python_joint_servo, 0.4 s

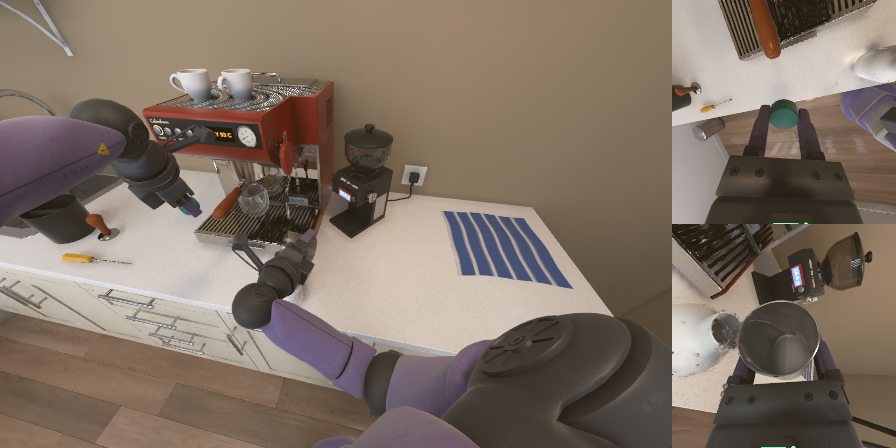R joints 18 2 -31 101 117 93 -7, 404 -178 186, 59 -76 -28, -7 -39 92, 55. L joints 108 -3 -119 36 -63 62 144, 531 -5 290, 40 -14 -90, -88 -33 -34, 31. Torso joints 523. Camera 96 -48 543, 62 -42 -67, -56 -83 0
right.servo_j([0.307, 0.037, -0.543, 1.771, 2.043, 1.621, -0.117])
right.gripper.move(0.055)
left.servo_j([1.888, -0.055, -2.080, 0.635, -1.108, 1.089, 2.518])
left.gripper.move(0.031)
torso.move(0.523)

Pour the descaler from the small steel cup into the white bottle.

right.servo_j([0.314, 0.037, -0.553, 1.758, 2.027, 1.628, -0.134])
right.gripper.move(0.049)
left.gripper.move(0.000)
